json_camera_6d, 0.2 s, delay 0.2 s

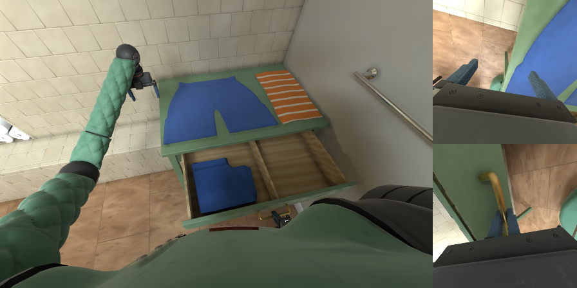R 262 323 755, -16 -23 96, 15 96 25, 12. L -360 -242 854, 0 56 83, 98 -17 12, 110. Base. Camera 1535, 0 -56 -83
{"right": {"position": [0.262, 0.323, 0.755], "rotation": [0.976, -0.182, 0.119, 0.147, 0.956, 0.254], "gripper": 0.012}, "left": {"position": [-0.360, -0.242, 0.854], "rotation": [-0.213, -0.808, 0.549, 0.977, -0.175, 0.121], "gripper": 0.110}, "base": [0.000, 0.000, 0.000]}

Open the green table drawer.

{"right": {"position": [0.262, 0.325, 0.754], "rotation": [0.976, -0.182, 0.119, 0.147, 0.956, 0.253], "gripper": 0.036}, "left": {"position": [-0.360, -0.242, 0.854], "rotation": [-0.213, -0.808, 0.549, 0.977, -0.175, 0.121], "gripper": 0.110}, "base": [0.000, 0.000, 0.000]}
